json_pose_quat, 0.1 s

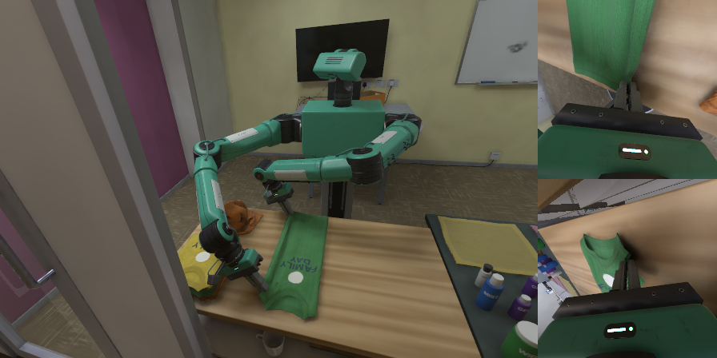R 721 -182 830, 0 57 -82, 0 -82 -57, 4. L 354 -180 835, 0 44 -90, -1 -90 -44, 5. Base. Camera 1181 18 1458, -83 -28 -48, -28 96 -7
{"right": {"position": [0.721, -0.182, 0.830], "rotation": [0.299, -0.954, 0.000, -0.002], "gripper": 0.004}, "left": {"position": [0.354, -0.180, 0.835], "rotation": [0.226, -0.974, 0.005, 0.002], "gripper": 0.005}, "base": [0.000, 0.000, 0.000]}

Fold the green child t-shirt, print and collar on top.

{"right": {"position": [0.721, -0.185, 0.828], "rotation": [0.304, -0.953, 0.004, -0.003], "gripper": 0.001}, "left": {"position": [0.354, -0.183, 0.832], "rotation": [0.228, -0.974, 0.005, 0.001], "gripper": 0.007}}
